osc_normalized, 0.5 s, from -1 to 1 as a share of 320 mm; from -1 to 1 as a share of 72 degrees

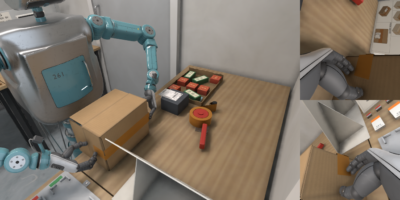R 400 -134 100, -10 98 -18, 82 -2 -57, 40, tips 12 20 123, 20 74 125, 4 77 125. L 392 163 82, -6 -100 -7, -64 -2 77, 47, tips 15 -15 125, 21 -76 125, 5 -77 126. Base. Camera 906 -333 645, -55 61 -57, 77 63 -6

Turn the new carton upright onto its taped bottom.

[0.005, -0.095, 0.033, 0.000, 0.000, 0.000, 0.03, 0.000, 0.000, 0.000, 0.003, 0.004, 0.000, 0.000, 0.000, 0.000, 0.023, 0.052, 0.027, 0.039, -0.100, -0.011, 0.00, 0.001, -0.010, -0.001, -0.003, 0.001, 0.000, 0.000, 0.000, 0.000, 0.000, 0.000, 0.000]
